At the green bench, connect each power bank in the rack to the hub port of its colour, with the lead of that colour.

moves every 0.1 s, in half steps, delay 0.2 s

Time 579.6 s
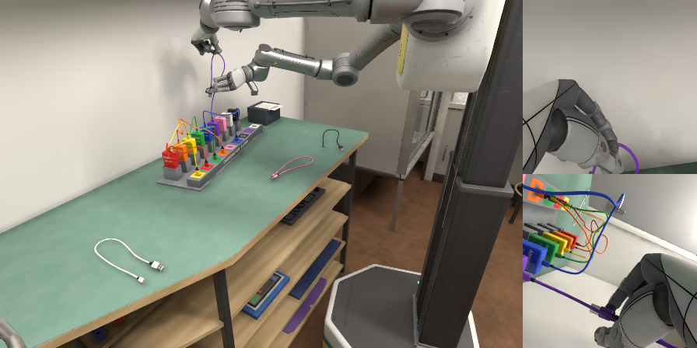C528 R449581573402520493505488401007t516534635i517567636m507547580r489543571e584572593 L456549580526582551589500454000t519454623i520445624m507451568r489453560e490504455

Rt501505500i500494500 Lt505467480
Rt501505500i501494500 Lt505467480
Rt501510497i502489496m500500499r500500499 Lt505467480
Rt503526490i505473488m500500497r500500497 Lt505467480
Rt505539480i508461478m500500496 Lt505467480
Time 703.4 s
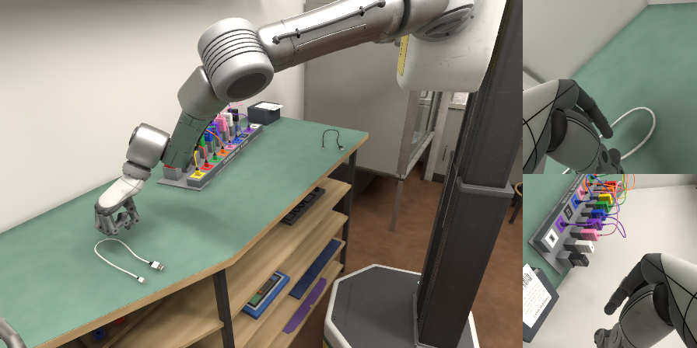C528 R520573637444564552432501427010t515532634i516570636m507547581r489543572e650543619 L411626417500600499572500569006t517465623i519433624m506453580r489457571e492524393

hold
hold
L500498498
hold
L500498498
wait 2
L502508500500498500500
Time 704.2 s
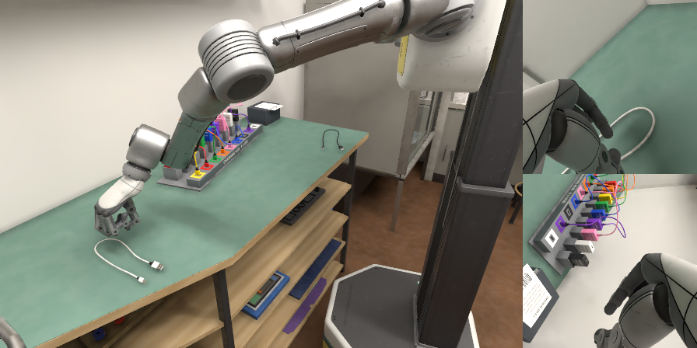C528 R520573638444564552432501427010t515532634i516570636m507547581r489543572e650543619 L411626417500600500572500569006t517465623i519433624m506453580r489457571e492525394

L502520498
L502530498500498500500
L502536498500498500500
L502532498e498528527
L502526500
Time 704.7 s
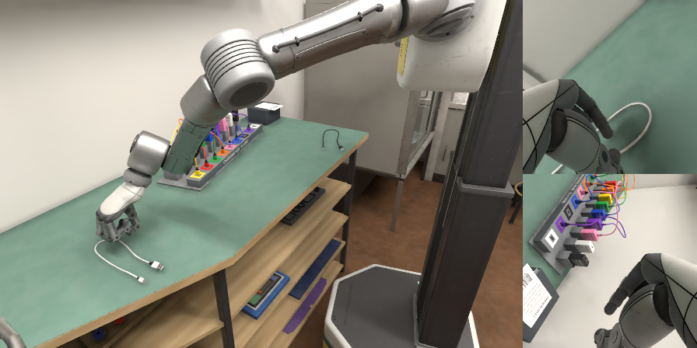C528 R520573638444564552432501427010t515532634i516570636m507547581r489543572e650543619 L410631417500600500571500570006t517465623i519433624m506453580r489457571e492528396

L502516498
L504512497
L502506500
hold
hold
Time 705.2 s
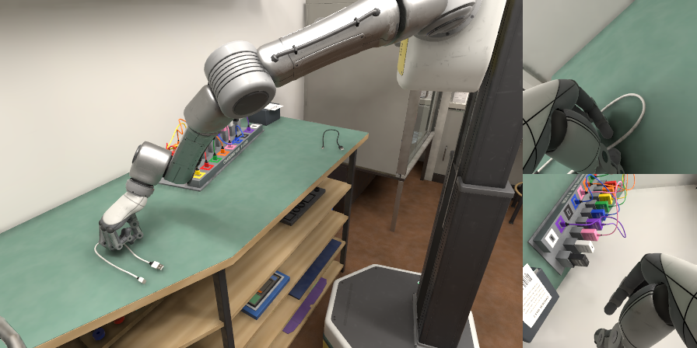C528 R520573638444564552432501427010t515532634i516570636m507547581r489543572e650543619 L410637417500600499571500570006t517465623i519433623m506453580r489457571e492533399

Lt500498500i499501501
R500498498 Lt501495500i500504501
Lt501495500
Lt501494500i501505500
Lt501494500i501505500m500499500
L504502499t501494500i500505500
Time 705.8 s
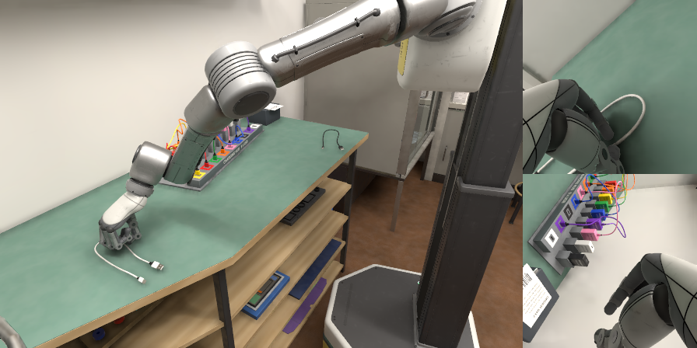C528 R520573638444564552432501427010t515532634i516570636m507547581r489543572e650543619 L410637417500600499571501570000t518461623i519436624m506454580r489457571e492534399

Li500505501
Lt501495500i500504500
Lt501495500i501505500
Li501505499
Lt500497499i500502499
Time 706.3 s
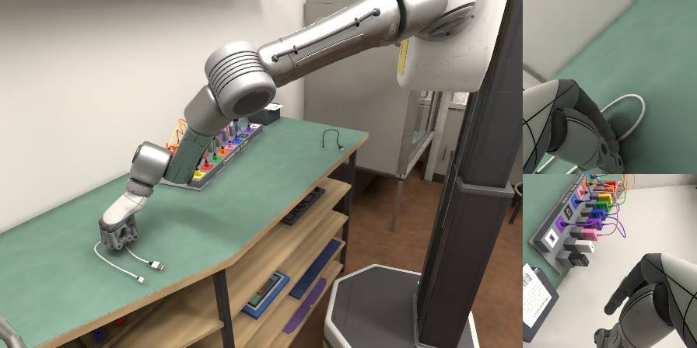C528 R520573638444564552432501427010t515532634i516570636m507547581r489543572e650543619 L410637417500600499571501570000t519454623i519441624m506453580r489457571e492533399

Lt502485493i502513493m500500499r500500498
Lt504474485i505524484m500500496r500500497
Lt505467478i507530477r500500497
Lt505467478m500500497r500500497
L502494500t505467478m500500497r500500497
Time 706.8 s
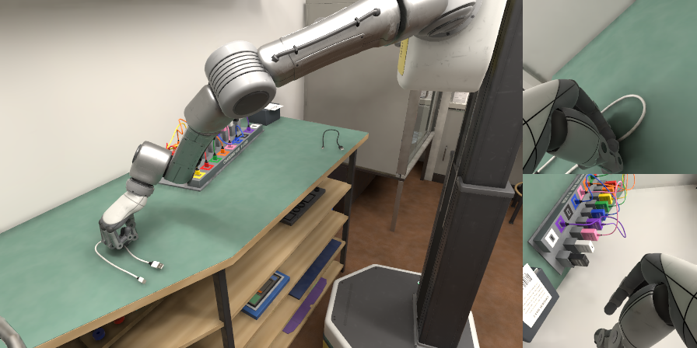C528 R520573638444564552432501427010t515532634i516570636m507547581r489543572e650543619 L410637417500600499571501570000t519453624i519441624m506453578r489457570e492533399

L502484500t505467478m500500497r500500497
L502468498t505467478m500500497r500500497
L504454497t505468478m500500497r500499497
L504448497t505468478m500500497r500499497
L502450500t505468478m500500497e493466493
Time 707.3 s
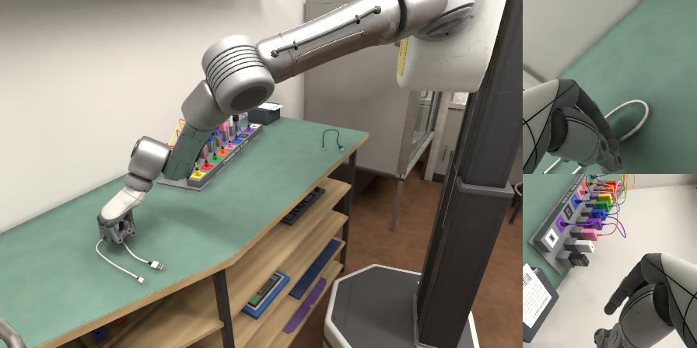C528 R519573638444564552432501427010t515532634i516570636m507547581r489544572e650543619 L410632417500600499571500570000t519452624i519441625m507453573r489457564e492531397

L502462498t505468478m500499497r500499498
L502476498t505468478
Lt505468478r500499499
L502496500t505468478r500498499
Lt505468478
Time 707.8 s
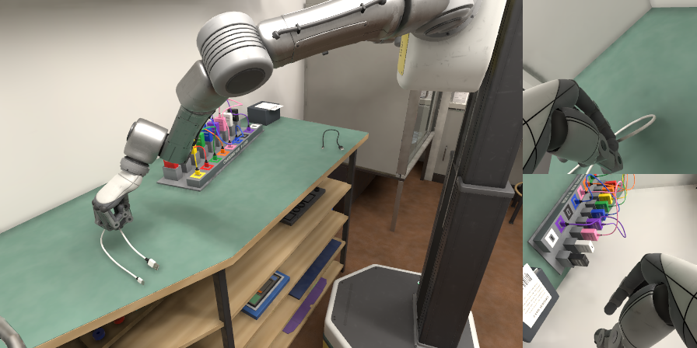C528 R520573638444564552432501427010t515532634i516570636m507547581r489543572e650543619 L410623417500600499571501570000t519452624i519441625m507452568r489455561e491522393

Lt505468478
Lt505468478
Lt505468478
L502498500t505468478
L504490501502502500500t505468478
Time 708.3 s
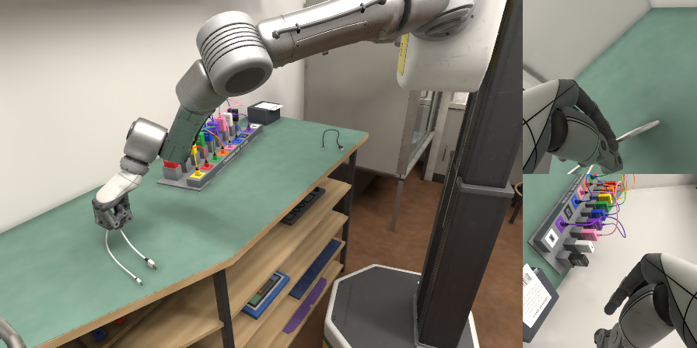C528 R519573638444564552432501427010t515532634i516570636m507547581r489543572e650543619 L410622417500600499571500570000t519452624i519441625m507452568r489453560e491522393

L507480503502504500500t505468478
L511470504504508501500t505468478
L513462508506510501500t505468478
L518450509506514499500t505468478
L520440513508516499500t505468478e509452468
